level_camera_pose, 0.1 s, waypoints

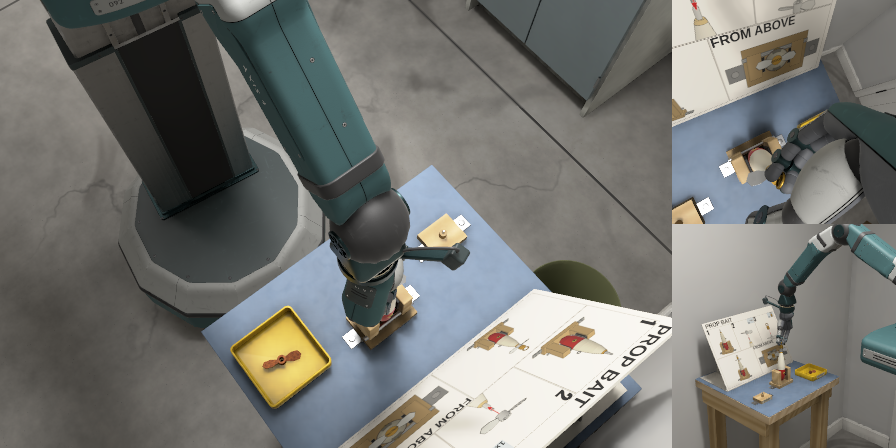R 48 836 275, 30 80 52, -39 60 -70, 23, tips 16 8 125, 23 48 120, 6 45 114. Camera 1022, -2 92 39, 100 2 0
R512709319530580552461560430023t500500500i500500500m500500500

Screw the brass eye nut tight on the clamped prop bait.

R512709319549580535435560454021i498498497m499494498
